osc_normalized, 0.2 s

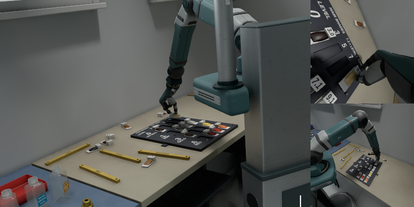R 650 77 51, 1 -36 -93, 78 59 -22, 6, tips 16 32 124, 15 61 126, 7 45 65. Base. Camera -978 708 582, 92 -31 -26, -34 -93 -11

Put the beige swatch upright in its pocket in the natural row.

[0.007, -0.009, -0.021, 0.000, 0.000, 0.000, 1.00, 0.000, 0.000, 0.000, 0.000, 0.000, 0.000, 0.000, 0.000, 0.000, 0.000, 0.000, 0.000]
